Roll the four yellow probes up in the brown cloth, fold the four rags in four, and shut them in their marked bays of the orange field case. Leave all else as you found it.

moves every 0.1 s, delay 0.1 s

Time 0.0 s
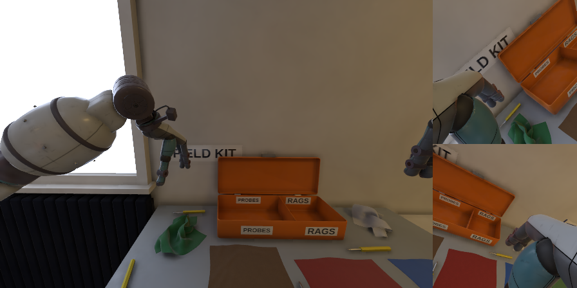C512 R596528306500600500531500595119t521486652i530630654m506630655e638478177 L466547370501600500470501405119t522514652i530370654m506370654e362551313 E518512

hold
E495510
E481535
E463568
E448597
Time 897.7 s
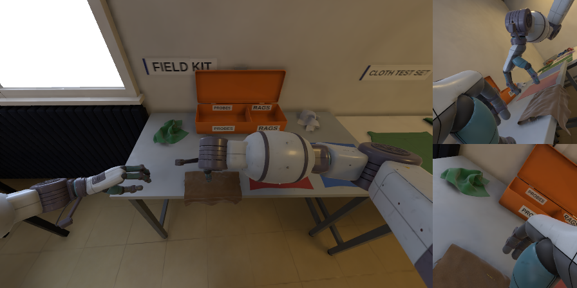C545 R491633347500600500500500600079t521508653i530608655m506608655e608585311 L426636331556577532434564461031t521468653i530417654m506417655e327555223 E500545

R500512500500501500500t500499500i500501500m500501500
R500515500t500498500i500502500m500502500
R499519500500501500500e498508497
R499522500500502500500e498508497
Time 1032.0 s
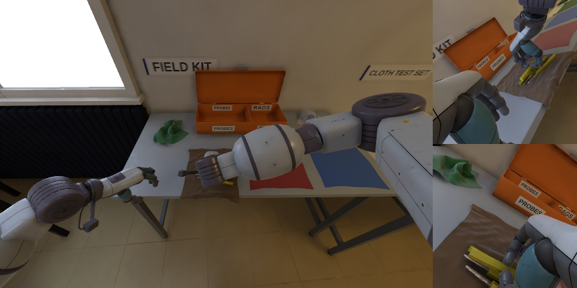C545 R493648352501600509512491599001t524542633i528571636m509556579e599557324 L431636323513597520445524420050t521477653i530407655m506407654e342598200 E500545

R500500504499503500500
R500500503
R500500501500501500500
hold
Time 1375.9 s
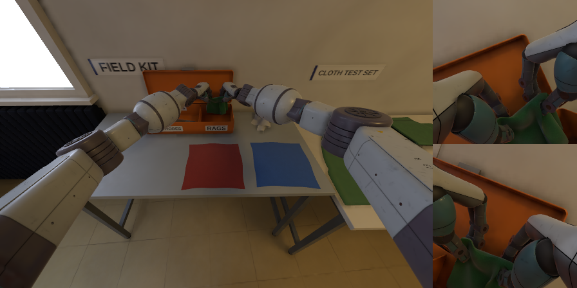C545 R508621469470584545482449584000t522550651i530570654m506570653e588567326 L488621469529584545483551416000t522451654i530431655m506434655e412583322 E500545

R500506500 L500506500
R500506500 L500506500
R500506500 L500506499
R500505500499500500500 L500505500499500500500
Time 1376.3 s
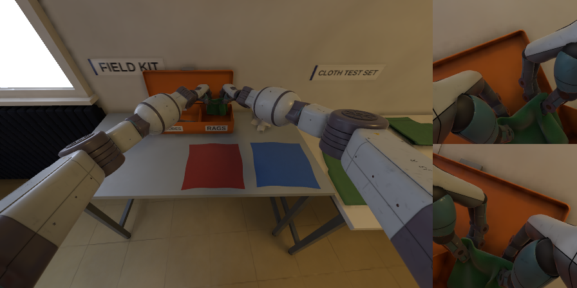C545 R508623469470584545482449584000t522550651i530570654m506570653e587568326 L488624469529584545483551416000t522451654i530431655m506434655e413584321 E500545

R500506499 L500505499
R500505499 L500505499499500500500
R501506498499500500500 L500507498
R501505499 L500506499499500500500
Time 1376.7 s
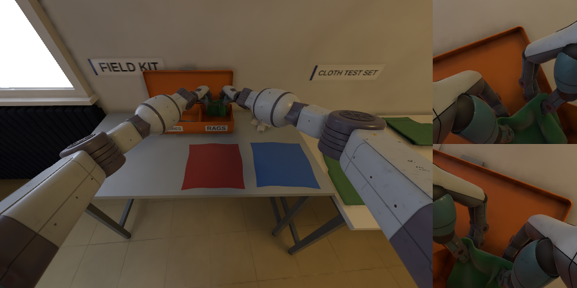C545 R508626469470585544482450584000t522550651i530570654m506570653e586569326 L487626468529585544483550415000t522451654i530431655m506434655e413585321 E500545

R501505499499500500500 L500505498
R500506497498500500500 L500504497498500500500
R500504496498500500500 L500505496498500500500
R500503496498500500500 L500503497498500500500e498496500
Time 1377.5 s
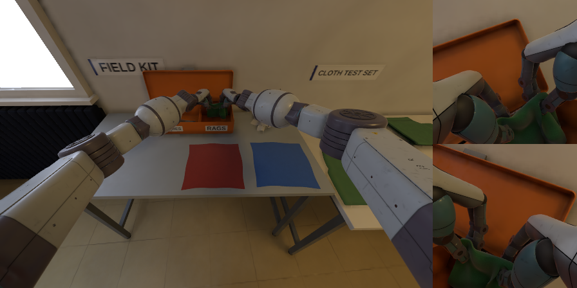C545 R508630466470587539482454587000t522550651i530570654m506570653e587567326 L488631465529587539484545412000t522452654i530431656m506434655e412585321 E500545

R500503496498500500500e501491502 L499503497498500500500
R500505495498500499500e501494501 L500504496498500500500
R500504496497500500500e501495501 L500504495497500500500
R500503496497500500500e501494501 L499503496497500500500
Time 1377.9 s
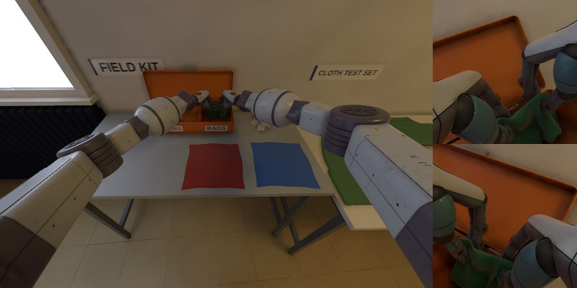C545 R508631464470588537482456588000t522550651i530570654m506570653e587565327 L488632464530588537484543411000t522452654i530432656m506434655e412585321 E500545

R500504495497500500500e501494501 L499504496497500500500
R500503495497500500500e501494501 L500503496498500500500
R501503495497500500500e501494501 L500504495498500500500
R501503496e501494501 L500504495497500500500
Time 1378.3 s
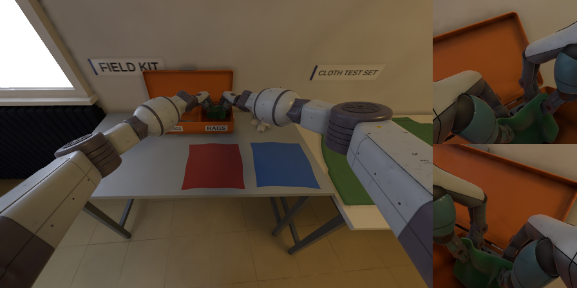C545 R508633462470589533482461590000t522550651i530570654m506570653e588563327 L488634462530589534484539410000t522452654i530432656m506434654e410585321 E500545

R500503496498500500500e500493501 L500503495497500500500
R500503495497500500500e500493501 L500503495497500500500
R500503495497500500500e501494501 L500504495497500500500
R501504495497500499500e501494501 L500503496497500500500
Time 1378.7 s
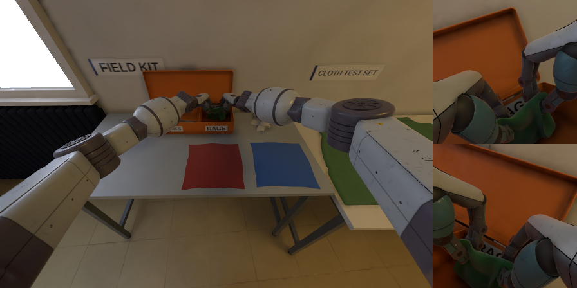C545 R508634461470590531482463591000t522550651i530570654m506570653e588561327 L488635460530590530484536408000t522452654i530432656m506434654e410585320 E500545

R501504495497500499500 L500504495497500500500
R500502496497500500500 L500502496497500500500
R500502496497500500500 L500503495
R500503495497500500500 L500503495497501500500t501486495i500511496m500505498
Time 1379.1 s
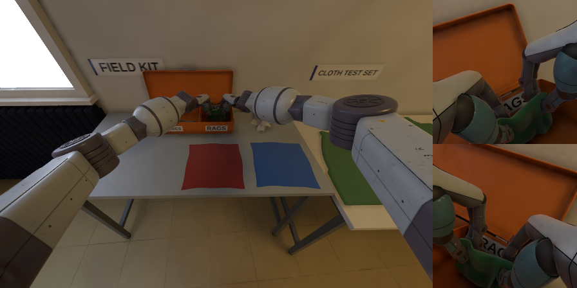C545 R508636459470591527482467593000t522550651i530570654m506570653e588559328 L488636458530592527484533407000t522452654i530432656m506434654e409584320 E500545

R500503495497500500500 L499504495497501500500t501488496i500510496m500504498
R500503495497500500500 L499502496497500500500t501486495
R500503495497500500500 L500503495t500487496
R501503495 L500503495498500500500
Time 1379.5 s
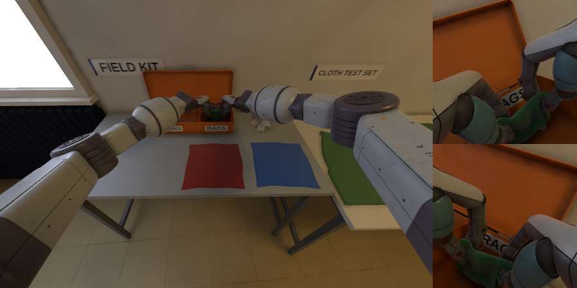C545 R508637456470593523482470594000t522550651i530570654m506570653e588557328 L488638456530593523484529406000t522452654i530432655m506434654e409584320 E500545

R501503495498500500500 L500503495497500500500
R500503495497500500500 L500503496497500500500
R500503495 L500502496498500500500
R500502495498500500500 L499503495498500500500
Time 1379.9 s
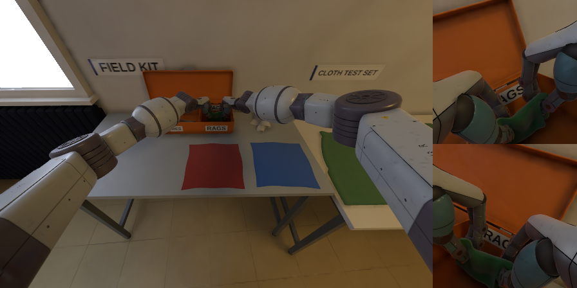C545 R508638454470593520482474595000t522550651i530570654m506570653e589557328 L488639454530593520484526405000t522452654i530432655m506434654e408585320 E500545

R500503495498500500500 L499503495498500500500
R500502496498500500500 L500503495498500500500
R501503495497500500500 L500503495498500500500
R501503495 L500503495498500500500
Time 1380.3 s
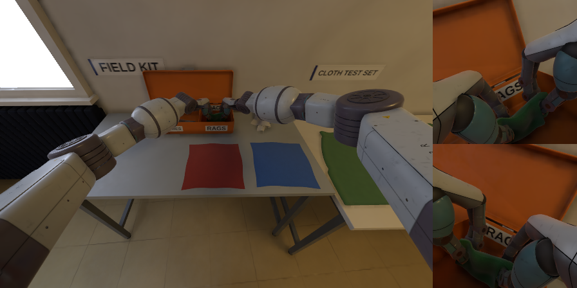C545 R508639452470594518482476595000t522550651i530570654m506570653e589556328 L488640452530594518484523404000t522452654i530432655m506434654e407585319 E500545

R501503495498500500500 L500502495498500500500
R500504495498500500500 L500503495497500500500
R500503496498500500500 L500503496
R500502496 L500502497
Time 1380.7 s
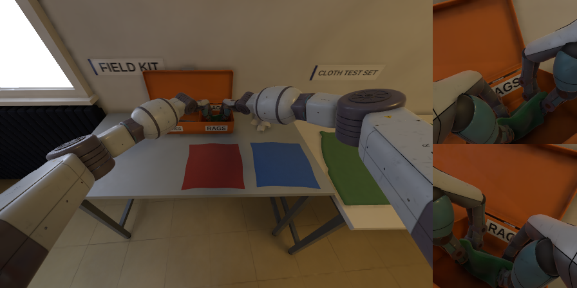C545 R508641450470594515482479596000t522550651i530570654m506570653e590556328 L488642450530594515484520403000t522452654i530432655m506434654e406585319 E500545

R501501498499500500500 L500501498499500501500
hold
hold
hold
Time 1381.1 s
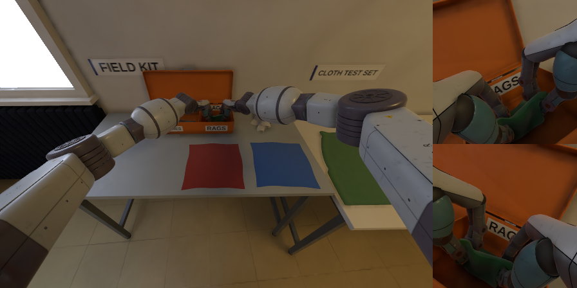C545 R508641449470594514482480596000t522550651i530570654m506570653e590556327 L488642449529595514484519403000t522452654i531432655m506434654e406585319 E500545

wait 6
R500500499t502514495i500488496m500496499 Lt500488496i499509497
R500500499499500500500t501513496i500489497m500497499 L500500499t500493497i499505498m500500499
R500500499t501512496i499490497 L500500499499500499500t500499499i499501499m500498500
R500500499498500500500t501505498i499495498m500499500 L500500499t499505499i500496499m500493500
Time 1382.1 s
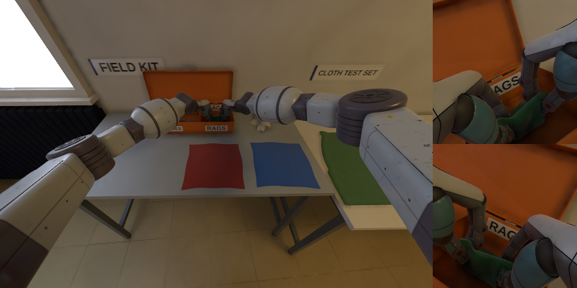C545 R508641449470594514482480596000t522550651i530570654m506569653e590556327 L488642449529595514484519403000t522452654i530431655m506434654e406585319 E500545

R500500498t500496501i500501500m500503501 L499500499498501500500t499502500i500499499m500497500
R500500498498500500500t500490501i500506500m500507501 Lt500505500i500496499m500494500
Rt500492502i500505501m500505501e498495501 L500500499499500500500i500497500m500497500
R499500499498500500500t500491501i500507500m500505500 L501501498499500500500t500506500i500494500m500494500
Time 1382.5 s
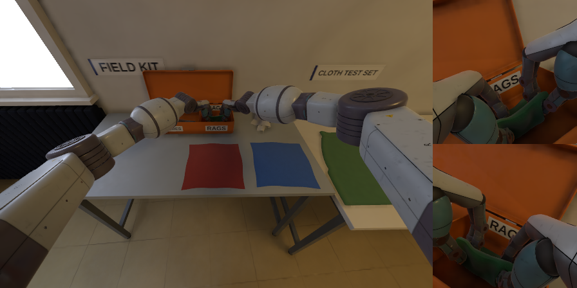C545 R508641448470595511482483597006t522546652i530572654m506573654e590555327 L488642448530595512483517403006t521455653i530429654m506429654e406585319 E500545

R499499499t500497500i500503500m500502500 L501500499498500500500t500502500i500497500m500498500
R500500498498500499500t500495500i500505500m500505500 L500500499t500505500i500495500m500496500
Rt500495500i500505500m500505500 Lt500507500i500494500m500494500
Lt500506500
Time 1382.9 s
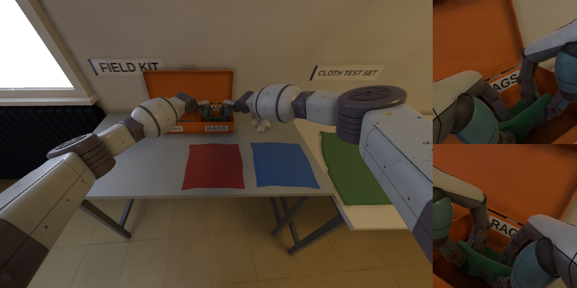C545 R508642448471595509482485597020t522538653i530578654m506578654e589554328 L488642448530595510483515403016t521460653i530423654m506424654e407585319 E500545

R499500500i500502500
hold
hold
hold
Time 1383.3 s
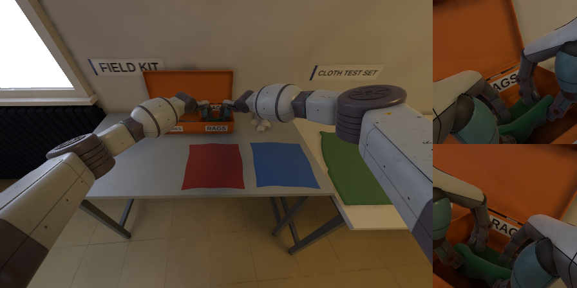C545 R508642448471595509482486597028t521534653i530582654m506582654e589554328 L488642448530595510483515403027t521466653i530418654m506418654e407585319 E500545

L500500499499500500500
R501498499499500500500 L500498499
R501496498m500501500 L500496498498500500500t500501500i500499500m500499500
R501494498498500500500 L500494498498500500500
R501494498 L500494498498500500500
